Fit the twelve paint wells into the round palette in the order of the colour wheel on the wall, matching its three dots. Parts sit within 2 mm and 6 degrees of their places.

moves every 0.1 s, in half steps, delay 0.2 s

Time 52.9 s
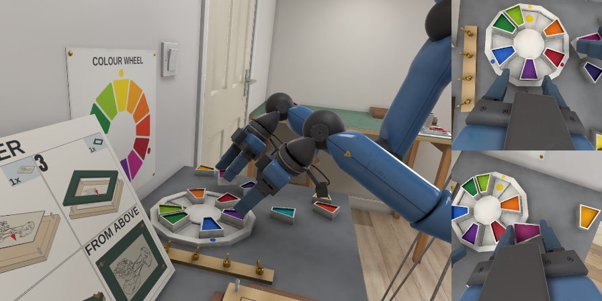C518 R505581449442579480467500594055e614563457 L518581408447581524543501590070e615563359

R507500475500464500500 L539500518503536500500
R508500476500464500500 L538500519501536498500
R508498476500464500500 L539500518500538500500
R508500476500464500500 L539500518500538500500
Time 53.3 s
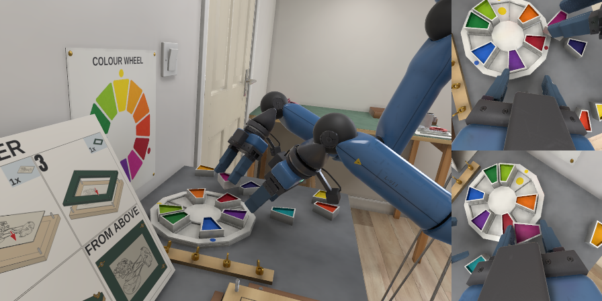C518 R506581443450579465443500582055e611562458 L527581412456581539566500575070e619564357

R507500475500464500500 L538500519500536500500
R507498475500464500500 L538500519502536501500
R507498475500464500500 L539498518503536500500
R507498475498464499500 L539498518501536498500
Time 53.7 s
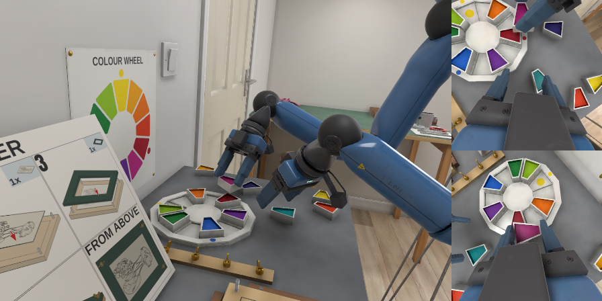C518 R508581438461579452422500563055e607561459 L535581416468581550584501554070e621564355

R508500476498464499500 L538500517500538500500
R508500476500464500500 L537500518500538500500
R507500475500464500500 L538500519501536498500
R507498475500464500500 L539500518501536498500
